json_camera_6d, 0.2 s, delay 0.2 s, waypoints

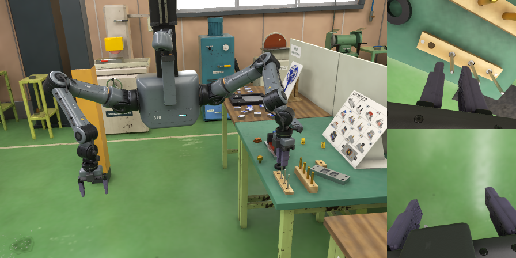R -455 290 1502, 4 93 36, -99 9 -12, 94. L 385 141 1411, 5 93 37, 31 34 -89, 24. Base. Camera 1574, -4 -93 -36
{"right": {"position": [-0.455, 0.290, 1.502], "rotation": [0.147, 0.351, -0.925, -0.988, 0.094, -0.122], "gripper": 0.094}, "left": {"position": [0.385, 0.141, 1.411], "rotation": [0.949, -0.155, 0.275, 0.312, 0.335, -0.889], "gripper": 0.024}, "base": [0.000, 0.000, 0.000]}

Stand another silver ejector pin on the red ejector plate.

{"right": {"position": [-0.455, 0.290, 1.501], "rotation": [0.147, 0.351, -0.925, -0.988, 0.094, -0.122], "gripper": 0.094}, "left": {"position": [0.386, 0.161, 1.419], "rotation": [0.945, -0.159, 0.285, 0.323, 0.326, -0.888], "gripper": 0.024}, "base": [0.000, 0.000, 0.000]}
